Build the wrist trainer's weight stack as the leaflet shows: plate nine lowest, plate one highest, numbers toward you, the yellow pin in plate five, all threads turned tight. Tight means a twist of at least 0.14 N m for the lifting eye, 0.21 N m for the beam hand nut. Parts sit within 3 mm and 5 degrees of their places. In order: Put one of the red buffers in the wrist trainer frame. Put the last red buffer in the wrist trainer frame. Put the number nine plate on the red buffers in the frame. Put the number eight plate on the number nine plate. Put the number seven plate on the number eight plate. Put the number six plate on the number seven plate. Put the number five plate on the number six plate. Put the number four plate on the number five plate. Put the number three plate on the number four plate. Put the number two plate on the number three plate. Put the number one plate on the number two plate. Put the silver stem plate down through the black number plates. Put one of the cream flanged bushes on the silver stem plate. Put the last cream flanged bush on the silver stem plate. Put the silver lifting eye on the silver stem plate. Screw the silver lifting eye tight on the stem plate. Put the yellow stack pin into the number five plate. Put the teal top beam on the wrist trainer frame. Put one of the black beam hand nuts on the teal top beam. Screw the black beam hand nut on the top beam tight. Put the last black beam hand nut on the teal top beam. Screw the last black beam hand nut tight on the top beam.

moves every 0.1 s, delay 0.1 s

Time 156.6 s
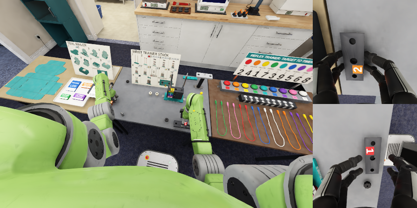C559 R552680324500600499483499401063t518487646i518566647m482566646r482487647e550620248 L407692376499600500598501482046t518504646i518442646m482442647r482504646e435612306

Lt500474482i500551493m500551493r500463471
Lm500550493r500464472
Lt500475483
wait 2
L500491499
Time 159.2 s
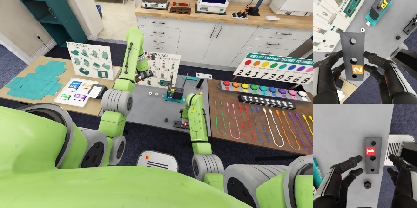C559 R552681324500600499483499401063t518487646i518566647m482566646r482487647e550621247 L484625378508600500540496408043t518503645i518443647m482443647r482503645e463587305

L560466500503520499500e528481513
L562471499504521500500
L563475498504520501500
L563479496503519503500
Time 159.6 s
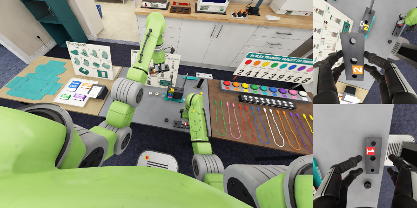C559 R552681324500600499483499401063t518487646i518566647m482566646r482487647e550621247 L512612378508600500508500400043t518503645i518443647m482443647r482503645e478575311

L560484494503518504500
L552490494502516504500t500476485i500549493m500548493r500465475
L542495494501513504500
Re500499502 L529501495501509503500e522501505
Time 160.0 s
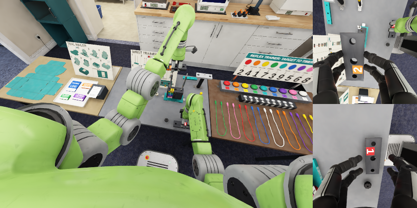C559 R552681324500600499483499401063t518487646i518566647m482566646r482487647e549621247 L532608376503600500487500401043t518503645i518443647m482443647r482503645e489569313

L519506496501506501500e515508502
L508511498501503500500
L501511499
R499499499 L498507499
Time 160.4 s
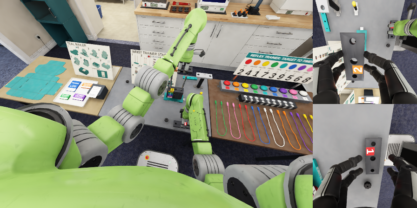C559 R552680324500600499483499401063t518487646i518566647m482566646r482487647e549620247 L540612375500600500479500402043t518503645i518444647m482444647r482503646e496570315

hold
L498497499502500500500
hold
hold
